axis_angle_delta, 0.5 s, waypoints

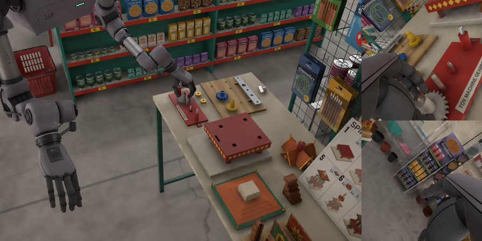R 516 -362 267, 18 -28 -94, 96 -16 23, 96, tips 15 -12 123, 26 105 124, 5 106 125, -16 106 122, -40 102 103. L 278 392 42, 6 -3 -100, -83 -56 -3, 34, tips 14 -22 124, 23 -71 125, 5 -71 125, -11 -40 62, -27 -38 56. Base. Camera 1129 -597 1065, -49 56 -67, 75 67 1

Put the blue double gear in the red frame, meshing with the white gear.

right position: 0.0 0.0 0.0
left position: 0.0 0.0 0.4; gripper: 3.5; thumb: 0.0 0.0 0.0; index: 0.0 0.0 0.0; ring: 0.0 0.0 0.4; little: 0.0 0.0 0.3
base: 0.0 0.0 0.0
